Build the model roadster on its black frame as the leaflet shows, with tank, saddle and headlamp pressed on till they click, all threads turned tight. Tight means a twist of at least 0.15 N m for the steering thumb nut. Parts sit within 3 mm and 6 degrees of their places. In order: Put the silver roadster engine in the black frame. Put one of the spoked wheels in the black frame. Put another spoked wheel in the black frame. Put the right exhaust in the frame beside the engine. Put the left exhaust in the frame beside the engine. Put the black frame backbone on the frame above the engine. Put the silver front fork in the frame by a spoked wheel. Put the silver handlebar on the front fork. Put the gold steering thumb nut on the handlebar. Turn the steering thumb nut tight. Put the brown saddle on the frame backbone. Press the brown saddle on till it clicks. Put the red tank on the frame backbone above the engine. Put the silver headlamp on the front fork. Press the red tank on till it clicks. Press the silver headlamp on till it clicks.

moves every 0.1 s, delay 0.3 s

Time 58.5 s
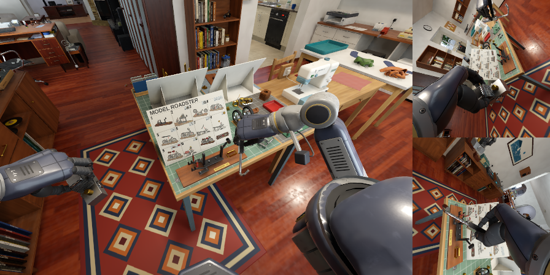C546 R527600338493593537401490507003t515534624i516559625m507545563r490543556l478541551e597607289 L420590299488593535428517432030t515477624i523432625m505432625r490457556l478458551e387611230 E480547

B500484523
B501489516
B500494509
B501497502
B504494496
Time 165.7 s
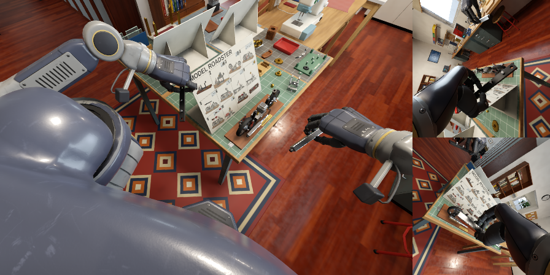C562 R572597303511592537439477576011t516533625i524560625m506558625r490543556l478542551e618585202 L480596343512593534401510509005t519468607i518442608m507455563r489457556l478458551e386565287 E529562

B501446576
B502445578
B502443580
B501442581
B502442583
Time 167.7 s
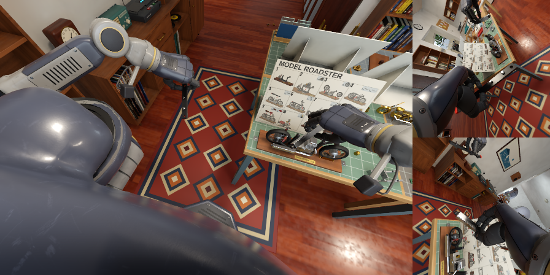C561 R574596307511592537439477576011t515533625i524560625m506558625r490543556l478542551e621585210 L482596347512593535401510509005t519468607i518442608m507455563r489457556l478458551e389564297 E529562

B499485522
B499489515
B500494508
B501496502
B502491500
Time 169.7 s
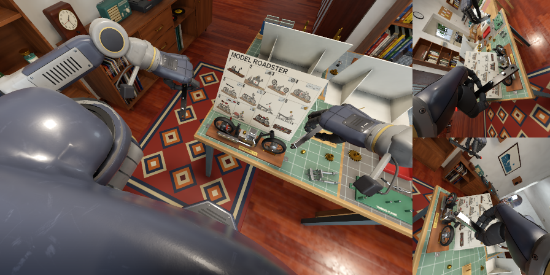C561 R574596307511592537439477576011t515533625i524560625m506558625r490543556l478542551e620585210 L482596347512593535401509509005t518468607i519441608m507455563r489457556l478458551e389564297 E529562

B505473501
B503483500
B502493500
hold
hold
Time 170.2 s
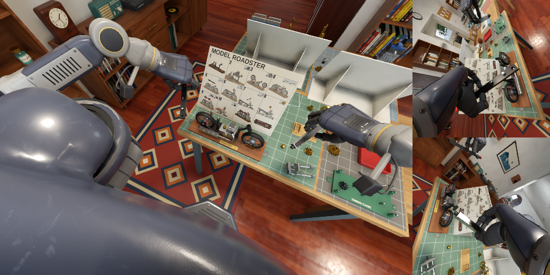C561 R574596307511592537440476576011t515533625i524560625m506558625r490543556l478542551e620585210 L482596347512593535401509509005t518468607i519441608m507455563r489457556l478458551e388564297 E529562

hold
hold
hold
Ri498492497
hold
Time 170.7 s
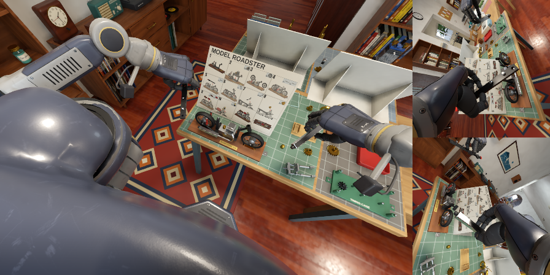C561 R575596307511592537439477576011t515533625i524560625m506558625r490543556l478542551e622585210 L482596347512593535401510509005t518468607i519441608m507455563r489457556l478458551e390564296 E529562

hold
R492503510497504502500
R482506519495509504500
R474507528493514506500 L502502502
R468508534491518508500
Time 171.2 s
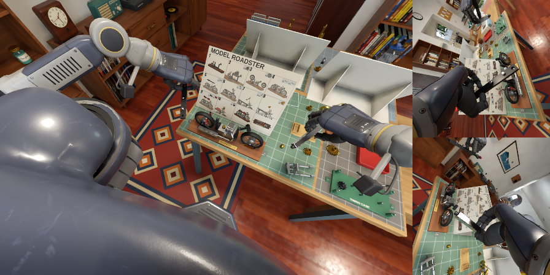C561 R573597309511593535442477578011t514533625i523560625m506558625r490543556l478542551e622584213 L482596347512593535401510509005t518468607i519441608m507455563r489457556l478458551e390564297 E529562

R464508537491520507500
R463508538490521506500e483486577
R463508537490521506500e473486574
R463509537490521505500e467484568
R463509537490521504500
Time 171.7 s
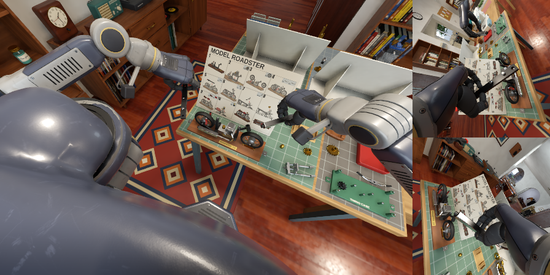C561 R555601325507599515473487595011t514533625i523560625m506558625r490543556l478542551e619579249 L482596347512593535401509509005t518468607i519441608m507455563r489457556l478458551e390564296 E529562

R463509537490520503500
R463509537489520501500
R463510537489520500500e442484544
R464509536489520500500e438482537
R467509533490519499500e438483528
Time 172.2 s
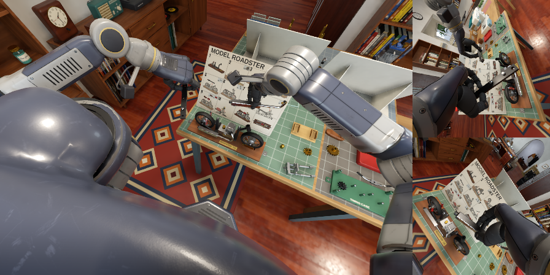C561 R534606344503600493512507599011t514533625i523560625m506558625r490543556l478542551e595573282 L482596347512593535401510509005t518468607i519441608m507455563r489457556l478458551e390564296 E529562

R474507526492514499500 Li501508496
R484505518495509499500
R494503510498505500500
R500501504
hold
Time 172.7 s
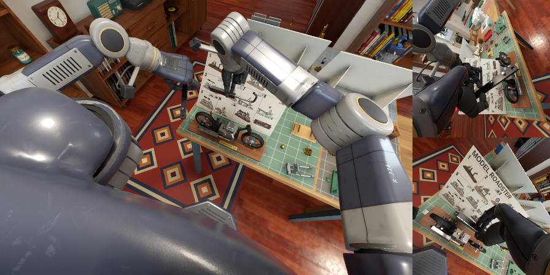C561 R518609357500597476540523589011t514533625i523560625m506558625r490543556l478542551e569567295 L483596346512593535401510509005t518468607i519441608m507455563r489457556l478458551e390563296 E529562

hold
B501500501
B507499505
B517499511
B521499515
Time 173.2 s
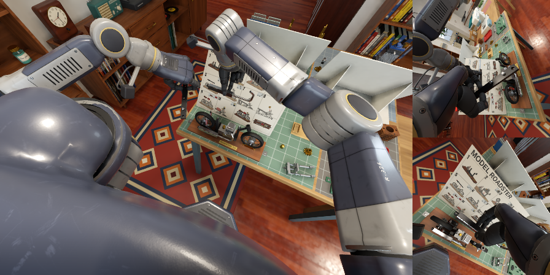C561 R517609359499597475542523588011t514533625i523560625m506558625r490543556l478542551e564566296 L483596347512593535401510509005t518468607i519441608m507455563r489457556l478458551e390563296 E529562

B516499511
hold
R498499497
hold
hold
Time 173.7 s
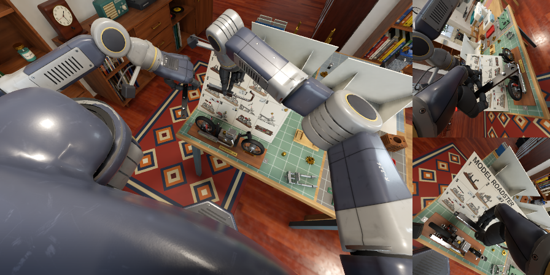C562 R517610359499597474542524587011t514533625i523560625m506558625r490543556l478542551e563566294 L483597346512593534401509509005t518468607i519441608m507455563r489457556l478458551e389563294 E529562

hold
hold
hold
hold
hold
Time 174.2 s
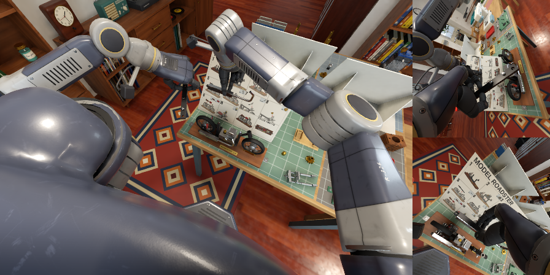C561 R517609359499597475542523588011t514533625i523560625m506558625r490543556l478542551e564566297 L483596347512593535401510509005t518468607i519441608m507455563r489457556l478458551e391564297 E529562

hold
R502503501 L502503500
R503509503e501506500 L503509502e496509486
R502517503e501514500 L504516503e496517486
R501523502e501519500 L503522502e496522485
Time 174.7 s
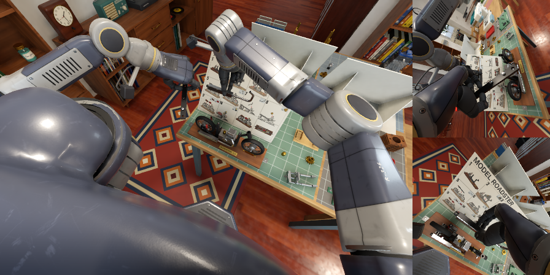C561 R517610359499597475542523588011t514533625i523560625m506558625r490543556l478542551e564566296 L483596347512593535401510509005t518468607i519441608m507455563r489457556l478458551e390564296 E529562

R500525502e501521500 L502525501e495525483
R501524501e501521500 L501524500e495525484
R501524501e501521500 L501524500e496525484
R501521501e501519500 L502521501e496522485
R501519502e501517500 L502519501e496520486
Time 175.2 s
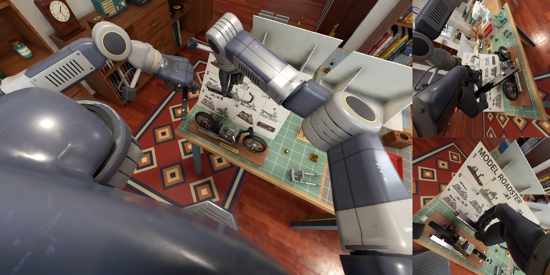C561 R517611359499597475542523588011t514533625i523560625m506558625r490543556l478542551e564565296 L483598346512593535401510509005t518468607i519441608m507455563r489457556l478458551e390563296 E529562

R501520502e501518500 L502520501e496521486
R501521502e501520500 L502521501e496523486
R501517501e500518500 L502517501e496521487
R501510501e501510500 L502510501e496513487
hold
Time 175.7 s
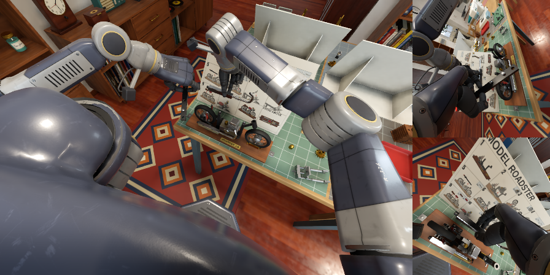C561 R517611359499597475542523588011t514533625i523560625m506558625r490543556l478542551e564566296 L483597346512593535401510509005t518468607i519441608m507455563r489457556l478458551e390564296 E529562

hold
hold
hold
hold
R502510505 L495492502500496500500
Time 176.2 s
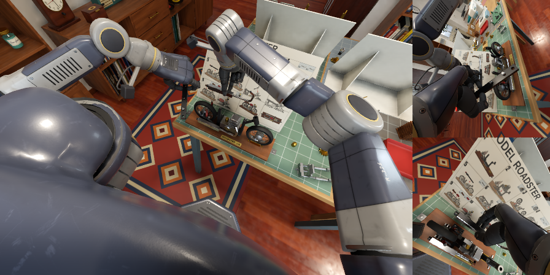C561 R517609359499597475542523588011t514533625i523560625m506558625r490543556l478542551e564566296 L483596346512593535401510509005t518468607i519441608m507455563r489457556l478458551e390563296 E529562

R504520508 L488481502500492500500
R504530509 L482472502499489499500
R504536507 L478466504499487498500e493500468
R501535502 L476464505500485498500e496514474
R498531497 L478466504500486499500e498519483
R496524495 L483473503500489499500e499515487
